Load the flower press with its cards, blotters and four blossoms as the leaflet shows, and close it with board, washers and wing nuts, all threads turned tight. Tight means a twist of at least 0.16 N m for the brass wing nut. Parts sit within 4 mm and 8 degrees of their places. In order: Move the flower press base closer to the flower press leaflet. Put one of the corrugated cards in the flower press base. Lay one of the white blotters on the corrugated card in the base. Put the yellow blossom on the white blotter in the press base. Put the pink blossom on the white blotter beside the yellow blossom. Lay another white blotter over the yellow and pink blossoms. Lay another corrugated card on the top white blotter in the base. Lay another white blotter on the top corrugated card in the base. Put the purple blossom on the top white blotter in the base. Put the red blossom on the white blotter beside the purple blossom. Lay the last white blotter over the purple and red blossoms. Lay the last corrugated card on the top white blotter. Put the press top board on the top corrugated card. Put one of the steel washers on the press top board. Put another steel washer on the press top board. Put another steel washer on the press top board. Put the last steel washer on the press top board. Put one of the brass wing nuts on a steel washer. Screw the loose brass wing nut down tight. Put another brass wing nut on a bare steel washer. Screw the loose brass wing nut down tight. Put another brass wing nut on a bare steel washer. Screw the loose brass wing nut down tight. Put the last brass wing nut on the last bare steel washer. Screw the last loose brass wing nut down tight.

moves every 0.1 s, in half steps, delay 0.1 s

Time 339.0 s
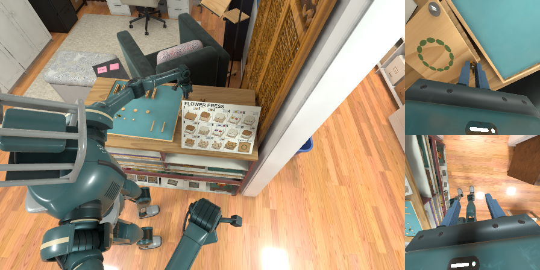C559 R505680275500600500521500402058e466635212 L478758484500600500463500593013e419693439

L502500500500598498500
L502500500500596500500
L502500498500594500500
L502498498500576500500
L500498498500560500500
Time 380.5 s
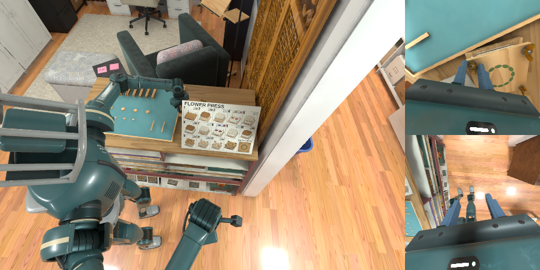C559 R505680275500600500521500402058e466635211 L472758456501600500568500573033e398689446

L498466500500486500500
L499450504500492500511
L497458517500488500500
L491478530500480500509
L488494545500472500500
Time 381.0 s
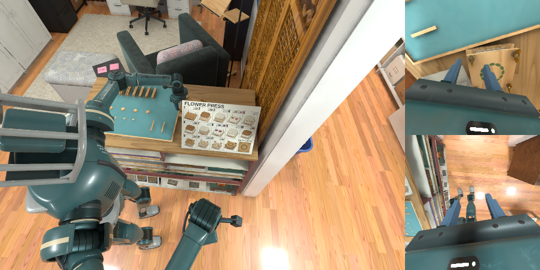C559 R505680275500600500521500402058e466635211 L471749458501600500557499582054e396686447

L487502551500466500506
L487508551500466500500
L488512545500470500500
L493528530500480500500
L501544514500490500500
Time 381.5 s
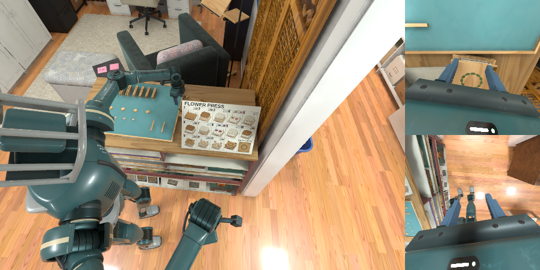C559 R505680275500600500521500402058e466635211 L468750471501600500531500595062e397687446

L505548503
L506544499
L506536499
L506530497
L504516497
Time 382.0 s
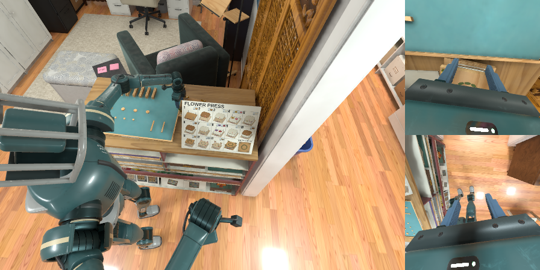C559 R505680275500600500521500402058e466635211 L469762472501600500529500596062e400692445

L502504500
hold
hold
Le503490504
hold
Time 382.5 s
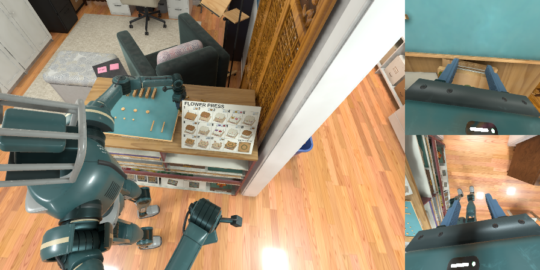C559 R505680275500600500521500402058e466636211 L469763471501600500529500596062e401691445

L500500500e503478506
Le503474506
Le505478505
Le507476505
hold
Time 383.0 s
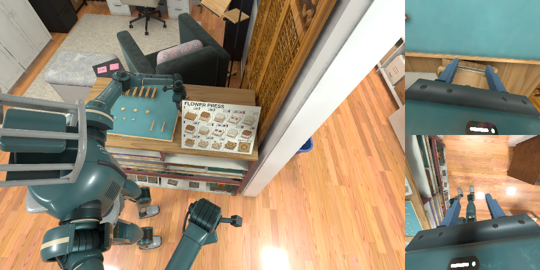C559 R505680275500600500521500402058e466636212 L469763471501600500529500596062e402685446

Le507482503
Le509476502
Le509478502
L500500498e509484502
Le511478502
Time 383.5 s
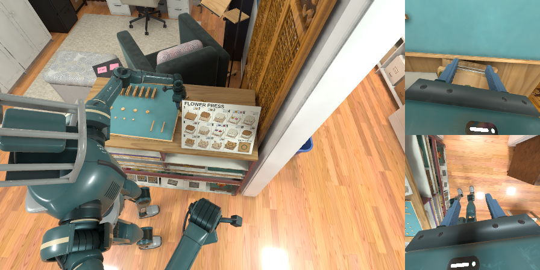C559 R505680275500600500521500402058e466636211 L469763471501600500529500596062e404680447

hold
Le508484500
L500502498e516480501
hold
L500500500
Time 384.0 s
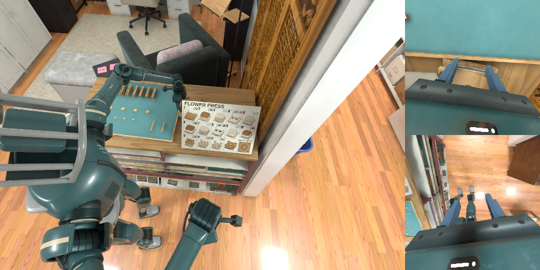C559 R505680275500600500521500402058e466635212 L469763471501600500529500596062e406675447

hold
hold
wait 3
B501499500
hold
B502499501
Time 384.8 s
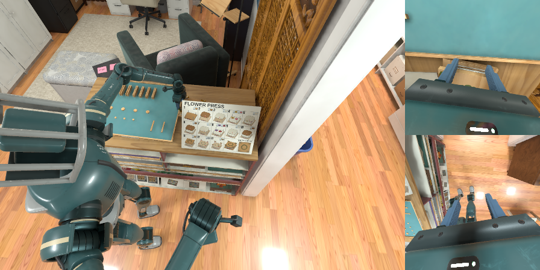C559 R505680275500600500521500402058e466635211 L470763471501600500529499596062e406675447

hold
B502499501
B503499501
B503498501
B503498501
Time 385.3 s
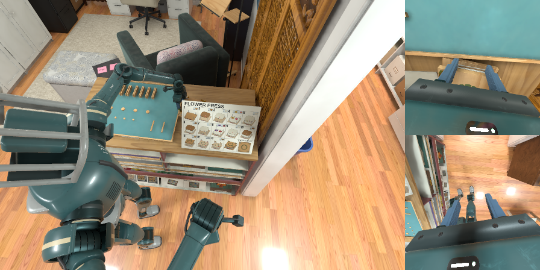C559 R507680275500600500521500402058e468635211 L470763471501600500528499596062e407675446

B503498501
L502500500498500500503 B504498501
B504498501
B504498501
B504497502
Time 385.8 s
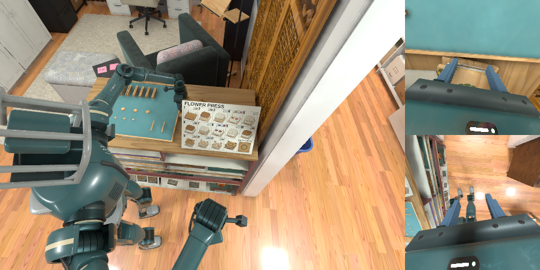C559 R509680275500600500521500402058e470635211 L471763471500600500528500596065e409675446

B504497502
B505498501
B505498501
B505497502
B504497502
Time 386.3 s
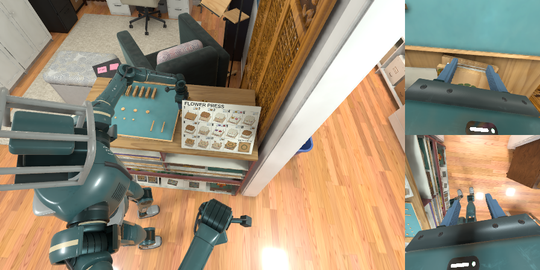C559 R512680275500600500522500402058e474635211 L473763471500600500527500596065e411675445

B504498502
B504498501
B505497501
B505497502
B504498502
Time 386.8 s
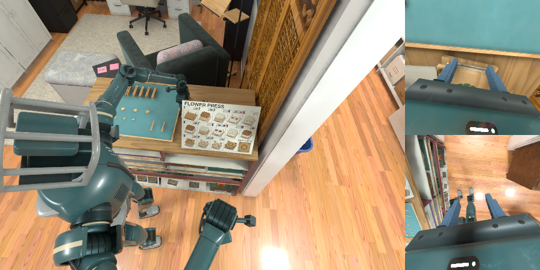C559 R515680275500600500523500403058e477635210 L475763470500600500527500596065e413675444

B504498501
L502500500 B504498501
B504498502
B503498502
B503498501
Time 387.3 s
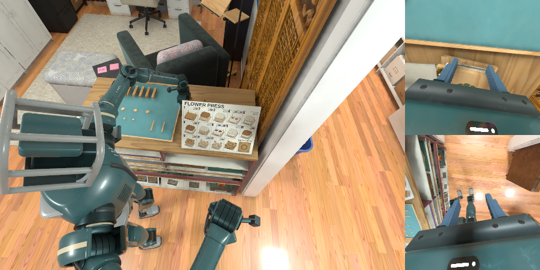C559 R518680275500600500523500403058e480635210 L476763470500600500526500597065e414675444

B503498500
B503498501
hold
B502499501
hold
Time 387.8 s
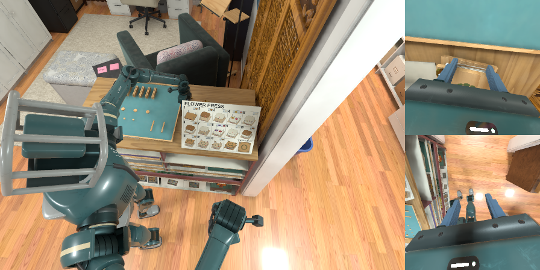C559 R520680275500600500524500403058e482635210 L477763470500600500526500597065e415675443

hold
B501500500
hold
hold
B501499500
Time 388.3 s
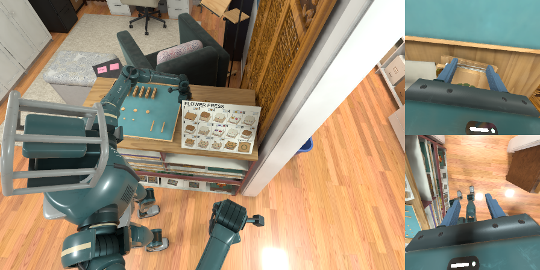C559 R520680275500600500524500403058e483635210 L477763470500600500526500597065e416675443

B502498501
B504498502
B505497502
B506496502
B507496502
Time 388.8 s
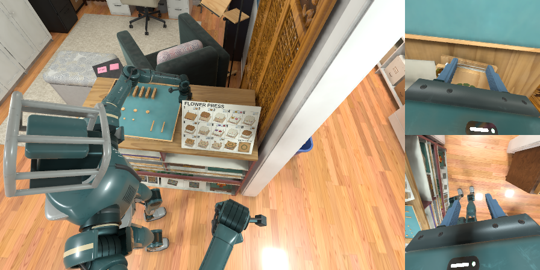C559 R522680275500600500524500403058e486635209 L479763470500600500525500597065e417675442

B508496503
B509495503
B509495503
B508495503
B508496503
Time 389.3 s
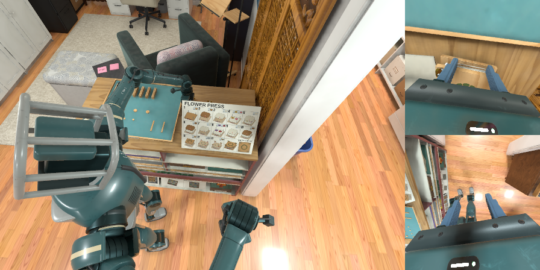C559 R528680275500600500525500403058e492635209 L482763469500600500524500597065e421675441

B508496503
B508496503
B507496503
B506496502
B505497502
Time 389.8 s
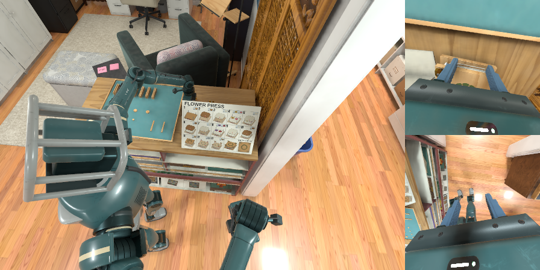C559 R533680275500600500526500404058e498635209 L485763469500600500523500597065e424675440

B504498501
hold
hold
B501499501
B502499501
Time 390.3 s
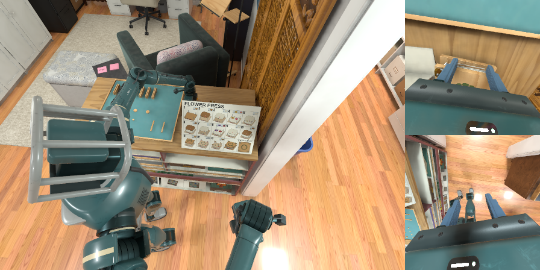C559 R534680275500600500527500404058e499635209 L486763468500600500523500597065e425675440

B503498501
B504497502
B506497502
B507496502
B508496503
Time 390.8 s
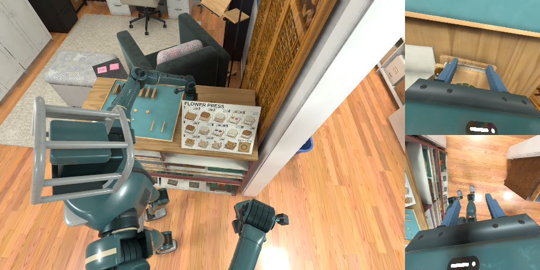C559 R537680275500600500527500404058e503635208 L488763468500600500522500598065e427675439

B508496503
B508495503
B509495503
B509495503
B508495503
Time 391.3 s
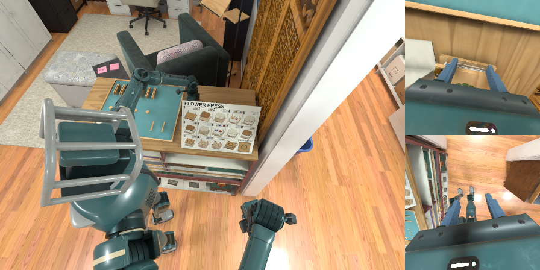C559 R543680275500600500528500404058e509635208 L491763468500600500521500598065e431675438

B508496503
B507496503
B506496502
B505497502
B504498502
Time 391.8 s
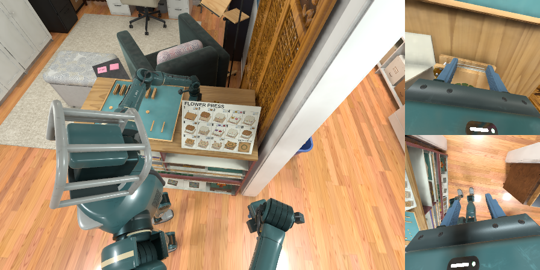C559 R548680275500600500529500404058e514635208 L494763467500600500520500598065e434675437

B503499501
hold
B501499500
B501499501
B503498501
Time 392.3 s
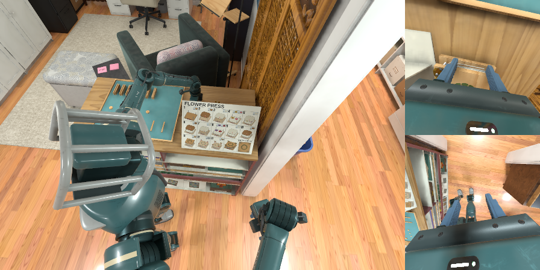C559 R549680275500600500530500405058e516635208 L495763467500600500520500598065e434675437

B504498501
B505497502
B506496502
B507496503
B508496503
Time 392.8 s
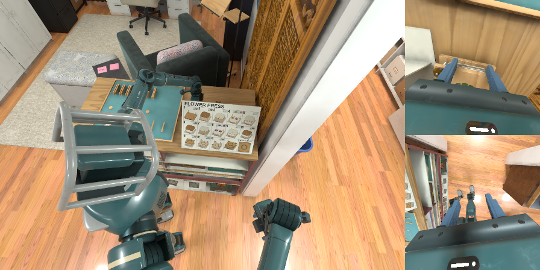C559 R552680275500600500530500405058e520635208 L497763467500600500519500598065e437675436

B509495503
B509495503
B509495503
B508495503
B508496503
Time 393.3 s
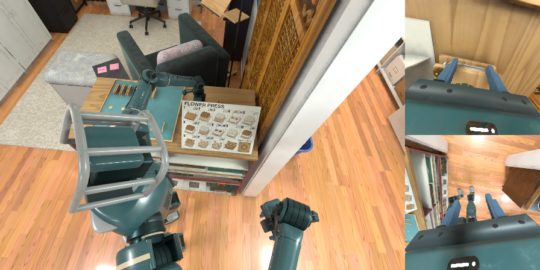C559 R558680276500600500531500405058e526635208 L500763467500600500518500598065e441675435

B507496503
B507496502
B506497502
B505498502
B503498501
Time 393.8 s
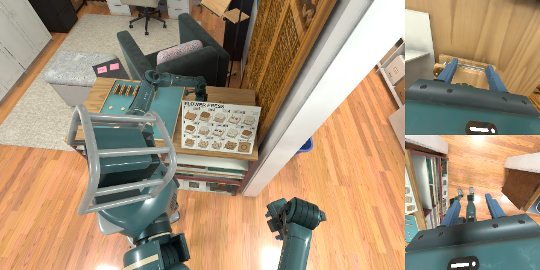C559 R563680276500600500532500405058e531635208 L503763466500600500517500599065e443675434

hold
B501499500
hold
B502499501
B504498502
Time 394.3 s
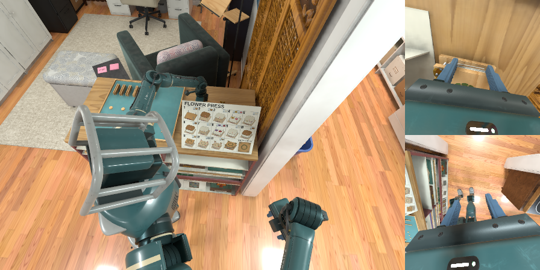C559 R563680276500600500533500405058e532635208 L503763466500600500517500599065e444675434

B505497502
B506497502
B507496502
B508496503
B508495503
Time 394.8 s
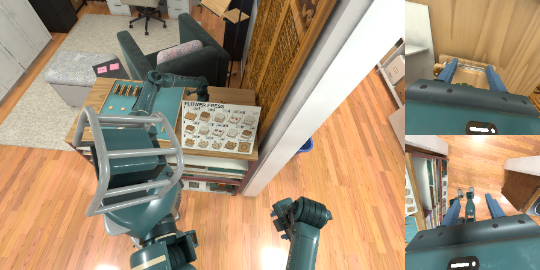C559 R567680276500600500533500406058e537635208 L506763466500600500516500599065e447675433

B508495503
B508495503
B509496503
B509496503
B508495503
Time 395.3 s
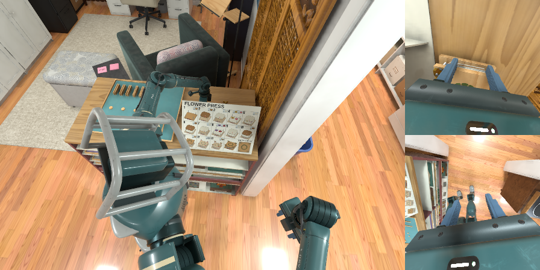C559 R573680277500600500534500406058e544635208 L509763466500600500515500599065e451675433

B507496503
B506497502
B505497502
B504497502
hold
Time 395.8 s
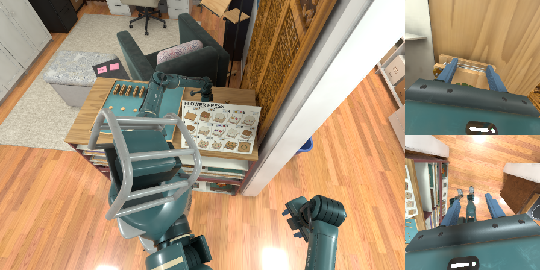C559 R577680278500600500535500406058e548635208 L511763466500600500514500599065e453675432

B501499500
hold
B502499501
B503499501
B504498501
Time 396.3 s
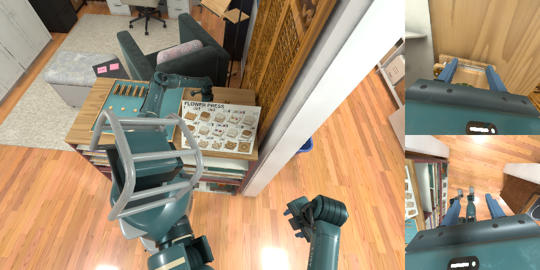C559 R578680278500600500536500407058e549635208 L512763466500600500513500599065e454675432

B505497502
B507496503
B507496503
B508496502
B508495503
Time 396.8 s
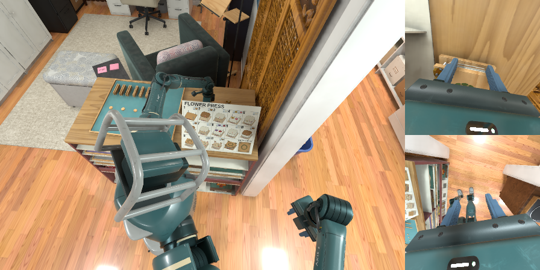C559 R583680278500600500536500407058e554635209 L515763466500600500513500599065e457675431

B509495503
B509495503
B509495503
B508495503
B507496503
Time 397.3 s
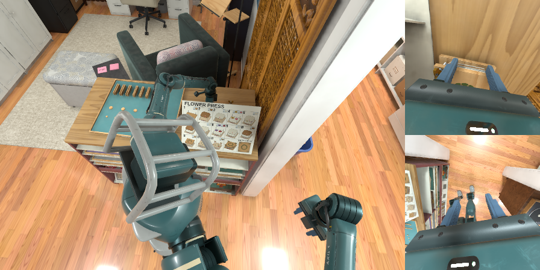C559 R588680279500600500537500407058e561635209 L518763465500600500512500599065e461675430

B506497503
B506497502
B505497501
B503498501
hold
